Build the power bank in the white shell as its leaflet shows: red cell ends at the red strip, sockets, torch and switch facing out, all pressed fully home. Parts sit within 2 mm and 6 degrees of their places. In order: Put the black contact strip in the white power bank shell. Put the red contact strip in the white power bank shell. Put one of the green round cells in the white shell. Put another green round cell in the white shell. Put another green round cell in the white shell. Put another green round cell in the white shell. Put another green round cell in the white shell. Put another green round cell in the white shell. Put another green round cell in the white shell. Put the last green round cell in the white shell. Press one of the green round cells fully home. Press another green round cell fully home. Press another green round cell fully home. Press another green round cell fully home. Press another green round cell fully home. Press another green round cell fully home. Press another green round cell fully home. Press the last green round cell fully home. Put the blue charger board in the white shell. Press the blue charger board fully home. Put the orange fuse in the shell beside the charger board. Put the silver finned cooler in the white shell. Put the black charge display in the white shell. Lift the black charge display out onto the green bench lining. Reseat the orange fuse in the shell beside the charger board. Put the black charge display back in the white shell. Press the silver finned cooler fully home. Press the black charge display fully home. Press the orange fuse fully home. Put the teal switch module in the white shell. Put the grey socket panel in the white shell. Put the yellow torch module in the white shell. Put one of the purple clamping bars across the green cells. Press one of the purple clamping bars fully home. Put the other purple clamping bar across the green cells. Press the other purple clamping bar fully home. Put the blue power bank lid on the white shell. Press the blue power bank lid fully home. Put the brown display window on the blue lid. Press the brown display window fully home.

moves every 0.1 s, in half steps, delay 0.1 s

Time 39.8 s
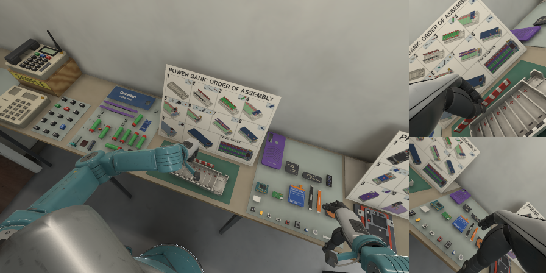C559 R594654269500600500533500594096t515488623i521606624m504606625e587653192 L499676329503600501462502408000t515459625i520446625m505446625e421658313

L511502494e502486508
Le496492505
hold
L500500500
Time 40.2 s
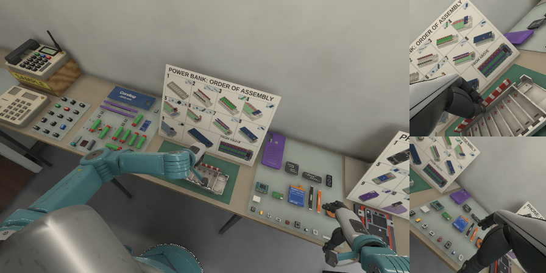C559 R593654270500600500533500594096t515488623i521606624m504606625e587653192 L500677328503600501461503408000t515459625i520446625m505446625e421656314

hold
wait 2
L500510500502504499500
L499518498504506498500
L496516500
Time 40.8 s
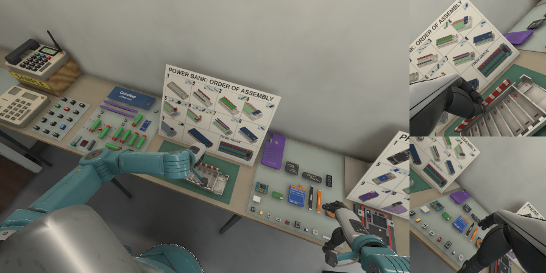C559 R594654269500600500533500594096t515488623i521606624m504606625e587653192 L500678328504600502460504408000t515459625i520446625m505446625e420657314

L495506503501502502500
L497504504503502505500
L501506502504500507500
L504508503
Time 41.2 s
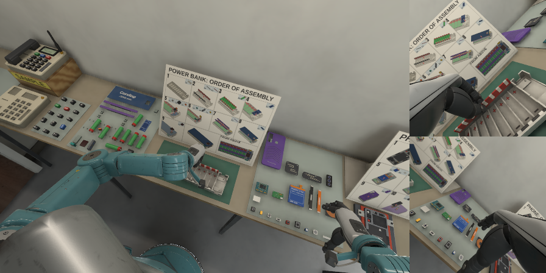C559 R593654270500600500533500594096t515488623i521606624m504606625e587653192 L500680329502600504458504409000t515459625i520446625m505446625e420657314

L502508504501500502500t502485494i500509496m500506497
L501506502t501495498i500503499m500502499
Lt500501500i500499500m500499500
Lt500501500i500498500m500498500
